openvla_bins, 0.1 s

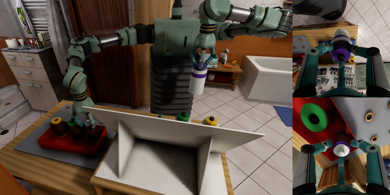R -286 127 737, 2 84 55, 96 -16 22, 53, tips 0 -34 147, 30 17 147, -30 17 147. L 262 -155 722, 2 83 56, 98 -12 15, 37, tips 0 25 144, 23 -12 145, -26 -13 145. Base. Camera 626, -2 -83 -55

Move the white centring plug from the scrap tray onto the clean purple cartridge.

128 126 127 130 128 128 78 128 128 128 128 127 128 128 127 128 128 128 128 128 128 128 41 128 128 128 128 128 128 128 128 128 128 128 128
